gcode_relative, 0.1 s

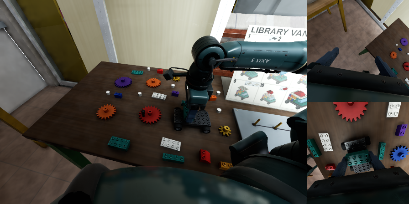R 308 -260 63, 0 0 -100, 86 -51 1, 63. L 369 401 340, 56 1 -83, 0 -100 -1, 110. Base. Head -24 46. Camera 103 -33 398, 64 -28 -72, -41 -91 0

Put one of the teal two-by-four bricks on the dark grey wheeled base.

T1 G91 G1 X0.4 Y0.5 Z-0.6 A0.0 B0.0 C0.0 S52.0
